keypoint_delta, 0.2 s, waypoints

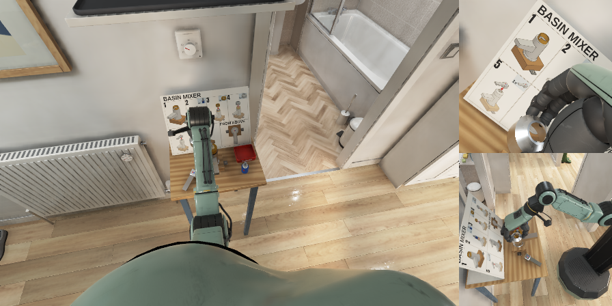R -145 707 612, 0 100 -1, -25 1 97, 45, tips 19 24 148, 32 88 150, 8 88 150, -13 50 69. Camera 1758, 0 80 61, 100 0 0

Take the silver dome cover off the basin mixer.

R452585497476499514528499487t503536490i497481496m499482495r500501498
